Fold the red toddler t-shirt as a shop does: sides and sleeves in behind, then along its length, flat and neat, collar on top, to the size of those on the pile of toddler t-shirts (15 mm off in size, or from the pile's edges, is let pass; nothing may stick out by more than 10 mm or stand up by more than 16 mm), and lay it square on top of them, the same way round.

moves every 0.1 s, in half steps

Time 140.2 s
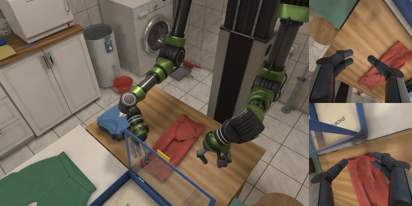C545 R476707380506588454445541572058t500462646i512537647m488537647e515653486 L545688359500600500401500515033t500526646i512475646m488476646e608658425

R482488548511500491500
R484492544509500491500t500499500i500501500m500501500
R487496537507500493500
R491498529506500495500
R496498516
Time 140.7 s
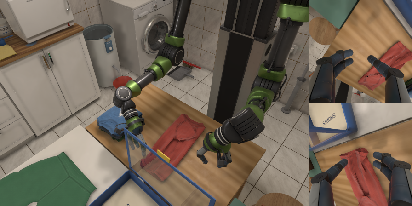C545 R473706388510591459447540575059t500461646i512537647m488537647e514653489 L545688359500600500401500515033t500526646i512475646m488476646e608658425

hold
hold
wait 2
R513500489502498498500
R526500475502496498500
R537504462504494496500
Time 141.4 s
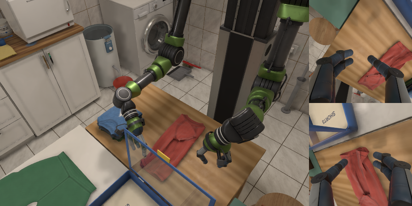C545 R475706387512591460446540575059t500461646i512537647m488537647e514653488 L545688359500600500401500515033t500526646i512475646m488476646e608658425

R540508458506494495500
R542514456506494495500
R540520458504494498500
R535526465504494498500
R528530473
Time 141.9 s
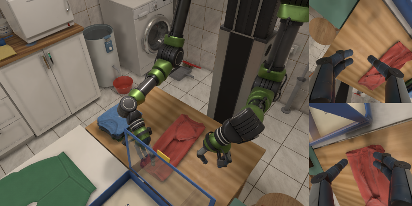C545 R483710377516592464444538573059t500461646i512537647m488537647e513650480 L545688359500600500401500515033t500526646i512475646m488476646e608658425

R517526484502498498500
R508518495
R500512502
R500510504
R499512506
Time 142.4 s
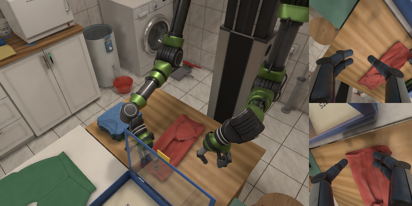C545 R485715375517592465444538573059t500461646i512537647m488537647e512648477 L545688359500600500401500515033t500526646i512475646m488476646e608658425

R497512506
R495510509
R493508509
R491506511
R491504511
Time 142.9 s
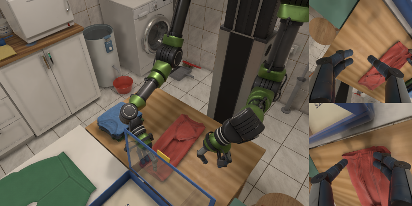C545 R484717376517592465444538573059t500461646i512537647m488537647e511648477 L545688359500600500401500515033t500526646i512475646m488476646e608658425

R491502513m500501500
R491502513
R493500511
R493500509
hold
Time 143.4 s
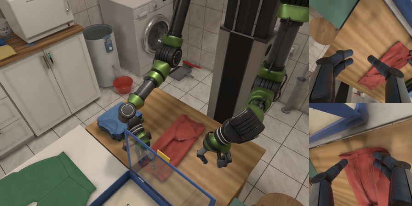C545 R482718378517592465444538573059t500461646i512537647m488538647e510648478 L545688359500600500401500515033t500526646i512475646m488476646e608658425

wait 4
R500496502
hold
hold
R500498502
hold
hold
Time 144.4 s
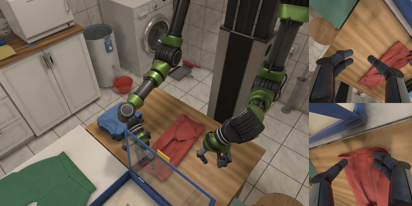C545 R482718379517592465444538573059t500461646i512537647m488538647e510648478 L545688359500600500401500515033t500526646i512475646m488476646e608658425

R500500502 L492502503500504500500
R502502502 L482506504498508502500
R502504500 L474510506498510504500
R502504500502500498500 L470512507498512504500t500501499m500499500
R502504500 L467514509498514504500
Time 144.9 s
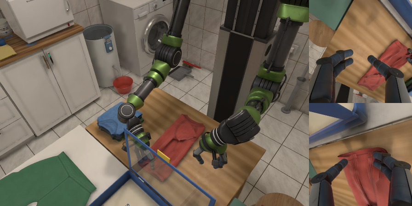C545 R482719378518592466444538573059t500461646i512537647m488538647e510648478 L541690359498600500402498520033t500526646i512475646m488476646e606658424

L465516509498514504500t500501500m500499500
R502494502 L461518510499516506500
R502484502502498500500t500501500i500499500m500499500 L457520510499516506500i500499500m500499500
R500478504502496502500 L455522510501518506500t500501500
R501476506504496504500 L455524510501518506500m500499500
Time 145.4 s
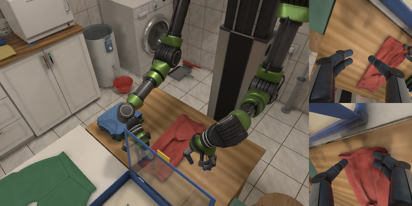C545 R482717378519593467443537574059t500461646i512537647m488537647e510647478 L531694361495600499405495532035t500527646i512474646m488475647e603657422

R497480512505494506500t500506499i500496499m500496499 L453526510501518506500
R498484518509494505500t500503500i500497500m500496500 L453526510501518506500i500499500m500499500
R494488523509492507500t500506499i500495499m500495499 L453528510500520504500
R492490525511492509500t500512498i500490499m500490499 L453528510500520504500
R490492525511490509500t500503500i500498500m500498500 L453528510500520504500
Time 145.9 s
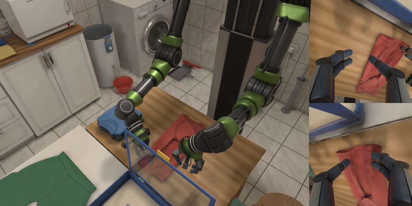C545 R481714382515595473438530572044t500469645i512531646m488531646e511648479 L521701363492600501411492546037t500528645i512473646m488474647e598655419

R490494525511490509500t500506500i500495500m500495500 L455530510500518504500t500501500m500499500
R490494523511490509500t500496501i500502501m500502501 L459528510500516504500
R492496523511490509500t500498501i500501501m500501501 L461528510502516504500
R492496519509490509500 L463526509502516504500
R494498517509490507500i500499500m500499500 L465528509500514502500i500499500m500499500
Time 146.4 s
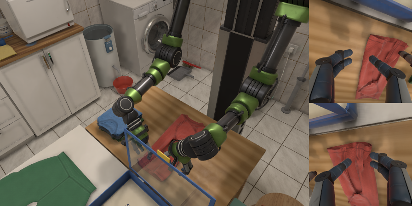C545 R478713387510598482431520569043t500470646i512530647m488530647e510648479 L511707365490599504418489557038t500528645i512473646m488473647e592653414

R493500515509490507500 L469524509500514502500
R495500513509492505500t500501500 L472522507500512502500
R497500510509492505500i500499500m500499500 L476518504500510502500
R497500508506492503500 L480518506500508502500
L486510505
